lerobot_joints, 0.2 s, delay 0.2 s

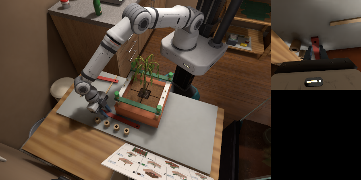R joints 8 64 66 24 65 -131, 705 -5 28, -15 39 -91, -94 -35 0, 26. Torso joints 489. Camera 857 387 797, -39 -42 -82, -72 70 -1
{"j1.pos": 7.7, "j2.pos": 64.2, "j3.pos": 65.6, "j4.pos": 23.9, "j5.pos": 64.9, "j6.pos": -131.5, "grip.pos": 24, "t1.pos": 488.6}

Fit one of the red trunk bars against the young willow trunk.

{"j1.pos": 7.7, "j2.pos": 63.9, "j3.pos": 65.7, "j4.pos": 23.9, "j5.pos": 65.1, "j6.pos": -131.4, "grip.pos": 0, "t1.pos": 488.6}
